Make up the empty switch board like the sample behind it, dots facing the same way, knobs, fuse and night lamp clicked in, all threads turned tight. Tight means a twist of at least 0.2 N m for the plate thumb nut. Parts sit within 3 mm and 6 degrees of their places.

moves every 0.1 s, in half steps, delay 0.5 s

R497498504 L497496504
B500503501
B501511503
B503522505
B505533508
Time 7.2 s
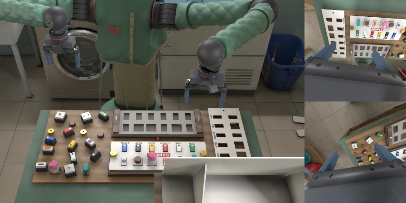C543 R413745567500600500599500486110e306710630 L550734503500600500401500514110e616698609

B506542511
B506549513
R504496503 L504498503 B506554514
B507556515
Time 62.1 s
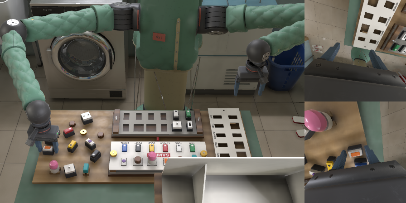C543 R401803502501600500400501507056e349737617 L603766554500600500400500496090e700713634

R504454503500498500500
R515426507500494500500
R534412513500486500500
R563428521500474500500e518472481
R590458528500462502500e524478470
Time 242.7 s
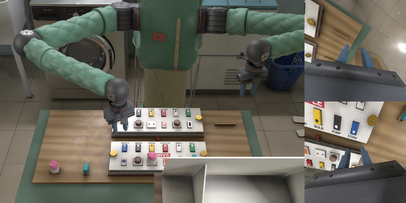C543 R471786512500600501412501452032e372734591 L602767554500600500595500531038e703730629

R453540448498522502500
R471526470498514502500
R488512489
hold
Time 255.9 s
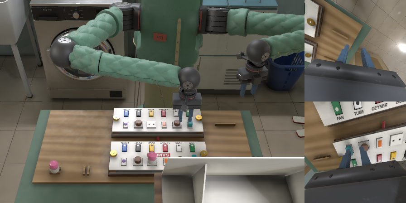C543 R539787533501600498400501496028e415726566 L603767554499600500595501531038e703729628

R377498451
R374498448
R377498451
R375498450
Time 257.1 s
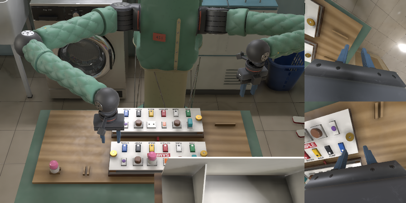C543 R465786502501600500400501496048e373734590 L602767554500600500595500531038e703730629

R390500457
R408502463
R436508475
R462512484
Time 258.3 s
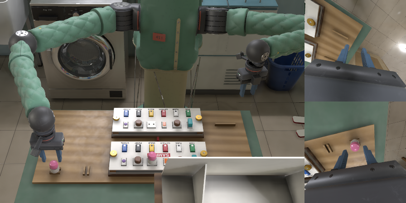C543 R412789479500600500400500496048e364738597 L602767554500600500595500531038e703730629

R502498502
hold
hold
hold
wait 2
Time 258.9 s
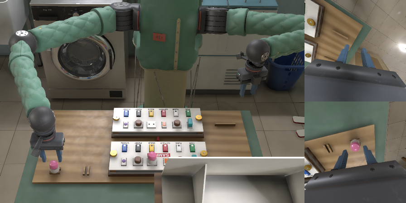C543 R412789479500600500400500496048e364738597 L602767554500600500595500531038e703730629

hold
R500512502500502500500
R500528502
R498546502
R498554502
R499546504
R499530504
R500512502500500500500
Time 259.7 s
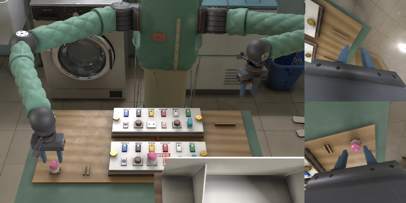C543 R412791479500600500400500497048e364739597 L602767554500600500595500531038e703730629

hold
R502496502
R500496502500500500476
hold
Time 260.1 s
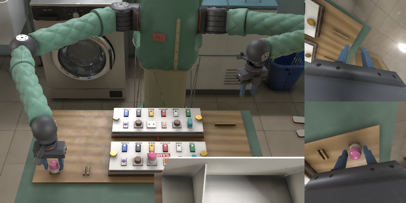C543 R412801479500600500400500497048e364743597 L602767554500600500595500531038e703730629

hold
hold
hold
hold
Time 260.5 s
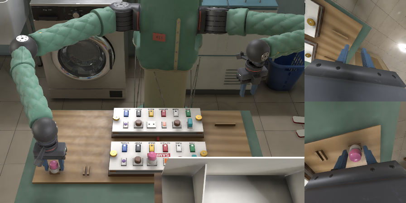C543 R412802479500600500400500497048e364744597 L602767554500600500595500531038e703730629

R499478504
R501454504
R514424511e514470491
R531408520
R556420536
R579448551
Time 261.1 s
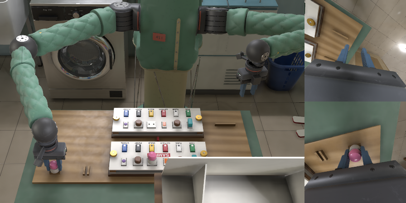C543 R412802479500600500400500497033e364744597 L602767554500600500595500531038e703730629

R601478565
R612492572e513492488
R617498575e515490487
R617496575
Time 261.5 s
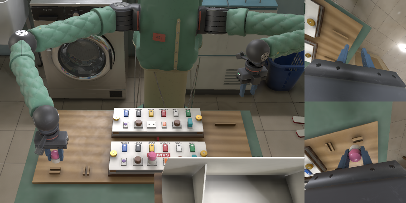C543 R416787481500600500400500497033e364738598 L602767554500600500595500531038e703730629

R617498575
R619500575500498498500
R621500576
R617498575e542492462
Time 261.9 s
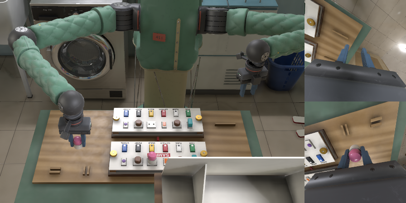C543 R438782495500600500400500497033e364735598 L602767554500600500595500531038e703730629

R617498575e549486459
R617498575e556484456
R614498572
R605500566
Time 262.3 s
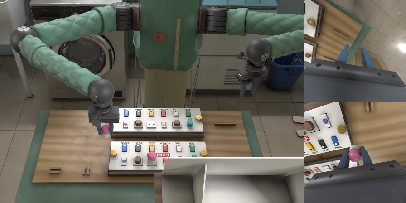C543 R463782510500600499400500497033e368732595 L602767554500600500595500531038e703730629

R581512555
R555526540
R530530522
R511528508
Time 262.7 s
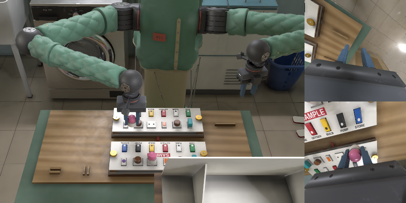C543 R487782525500600500400500497033e376729589 L603767554500600500595500531038e703730629

R502516502500500500500
hold
hold
R497498504
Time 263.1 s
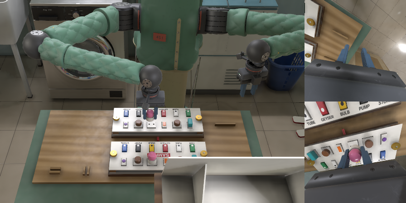C543 R503786535500600500400500496033e385728582 L602767554500600500595501531038e703730628

hold
R498498502
hold
hold
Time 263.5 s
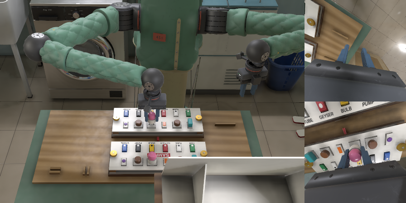C543 R504789535500600500400500496033e386730581 L602767554500600500595500531038e703730629

hold
hold
hold
R495496503
hold
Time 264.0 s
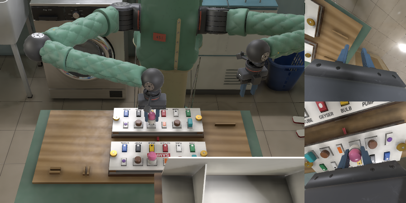C543 R504789535500600500400500496033e386730581 L602767554500600500595501531038e703730629

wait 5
R500502500
R500506498
R500508500
R498508502
R498508502
R498508502
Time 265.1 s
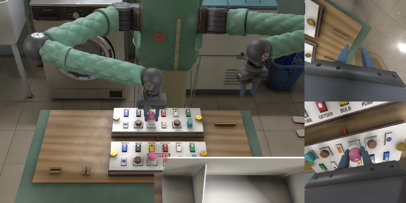C543 R504789535500600500400500496033e386730581 L602767554500600500595501531038e703730629

hold
hold
hold
R500506502500498500500
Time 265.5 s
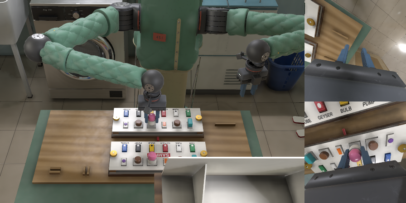C543 R504791535500600500400500496033e386731580 L602767554500600500595501531038e703730629

R500510502
R498512502
R498516502
R498518502
R498520502
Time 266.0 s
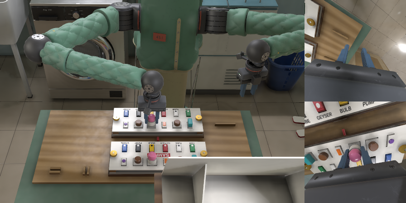C543 R504792535500600500400500496033e386732580 L602767554500600500595501531038e703730629

R498520502e507508493
R498518502
R498520502
hold
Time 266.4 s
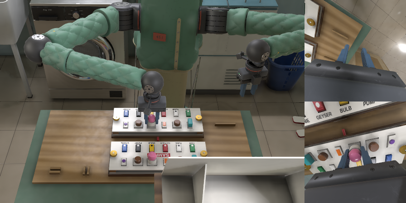C543 R504793535500600500400500496033e386732580 L602767554500600500595501531038e703730628

hold
R497510504500500500500
R497502504
R497498504
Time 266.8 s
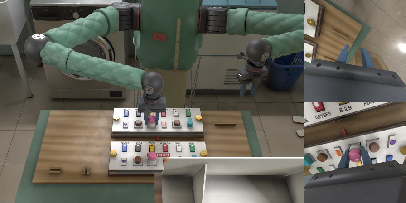C543 R504794535500600500400500496033e386732580 L602767554500600500595501531038e703730628

R497496504
R497494504
hold
hold
R497496504
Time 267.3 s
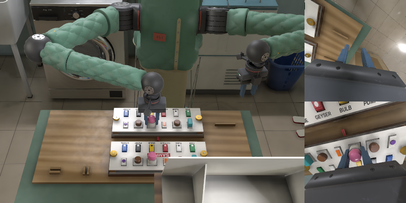C543 R504794535500600500400500496033e386732580 L602767554500600500595500531038e703730628

hold
hold
hold
R497496504500500500511
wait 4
R500498500
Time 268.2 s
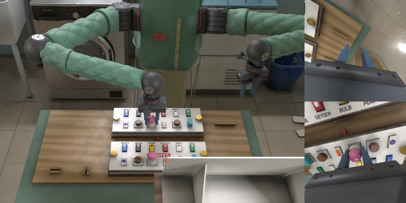C543 R504794535500600500400500496033e386732580 L602767554500600500595501531038e703730629

hold
hold
hold
R497486504
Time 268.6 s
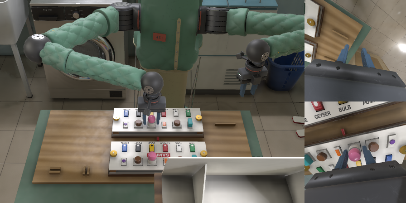C543 R504793535500600500400500496044e386732581 L602767554500600500595500531038e703730629

R497472504
R497450504
R493434505
R483420513
R471414523
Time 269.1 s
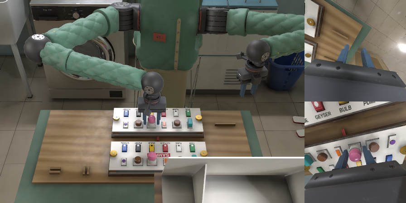C543 R504794535500600500400500496044e386732580 L602767554500600500595501531038e703730629

R454412534e471468533
R442412543e458466545
R432414552
R430422553500500500540
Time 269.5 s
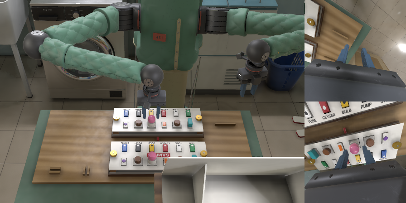C543 R503783535500600500400500496044e386728582 L602767554500600500595501531038e703730629

R438442547502500500540
R449460539502500500540
R466482526502500500540
R480492516500500500532
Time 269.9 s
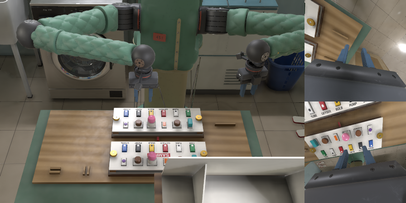C543 R493765542500600500400500496044e378720590 L602767554500600500595501531038e703730629

R490498508
hold
hold
hold
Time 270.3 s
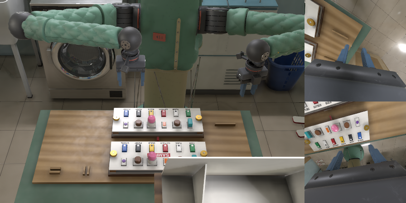C543 R482754551500600500400500496089e368717600 L602767554500600500595501531038e703730629

hold
hold
hold
hold
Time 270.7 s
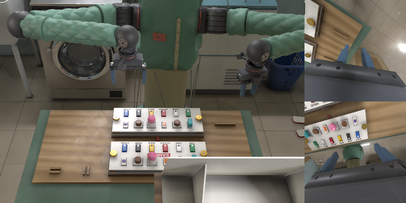C543 R480754552500600500400500496110e366718603 L602767554500600500595501531038e703730629

hold
hold
hold
hold
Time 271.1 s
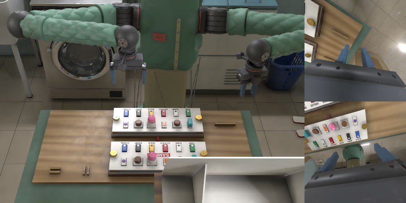C543 R480754552500600500400500496110e366718603 L602767554500600500595501531038e703730629

hold
hold
hold
hold
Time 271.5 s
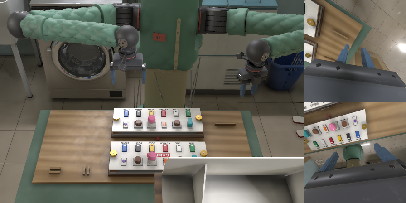C543 R480754552500600500400500496110e366718603 L602767554500600500595501531038e703730629

done
